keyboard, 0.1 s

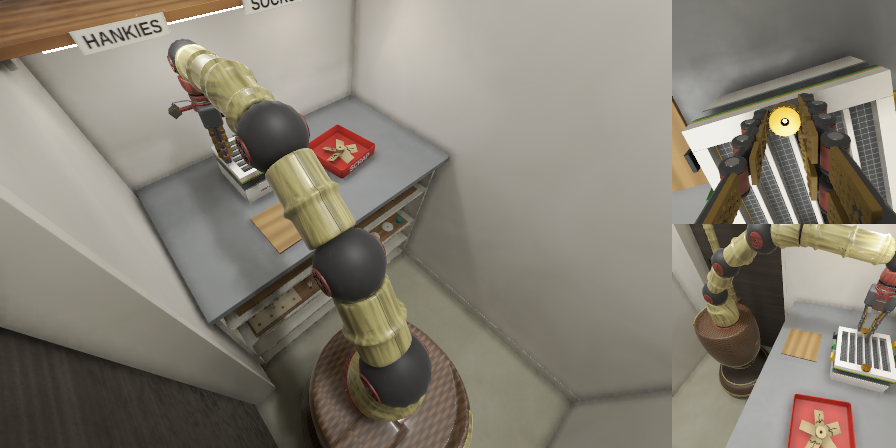R -345 569 696, 0 100 1, -44 -1 90, 25. Base. Camera 1512, 0 80 60, 100 0 0

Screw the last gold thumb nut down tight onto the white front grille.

> e12 x8
